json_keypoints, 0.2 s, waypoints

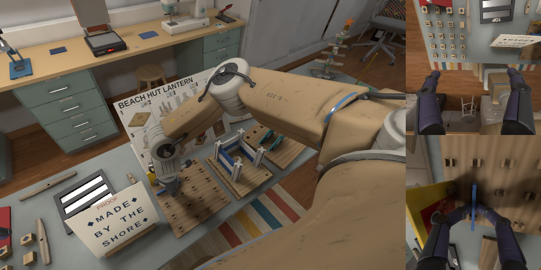R 409 -153 31, 22 -2 -98, -97 7 -22, 4, tips 0 -10 146, 0 10 147. L 345 223 344, 0 0 -100, 0 -100 0, 126, tips 0 75 146, 0 -74 147. Base. Head -38 48. Camera 79 -48 678, 52 -41 -75, -62 -79 0
{"right": {"points": [382.9, -150.9, 147.7, 420.9, -153.6, 33.3, 397.8, -152.0, 28.1], "thumb": [0.0, -10.0, 146.4], "index": [0.0, 10.3, 147.1]}, "left": {"points": [345.1, 222.3, 464.4, 345.5, 149.5, 344.3, 345.5, 295.6, 344.5], "thumb": [0.0, 74.5, 146.0], "index": [0.0, -74.0, 146.6]}, "base": [0.0, 0.0, 0.000], "head": [-0.665, 0.840]}

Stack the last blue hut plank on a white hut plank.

{"right": {"points": [382.6, -151.1, 148.0, 419.0, -153.7, 33.3, 399.5, -152.3, 28.8], "thumb": [0.0, -6.9, 146.3], "index": [0.0, 4.4, 145.6]}, "left": {"points": [344.9, 222.7, 464.3, 345.4, 149.8, 344.2, 345.4, 295.9, 344.4]}, "base": [-0.1, 0.9, 0.000], "head": [-0.652, 0.841]}
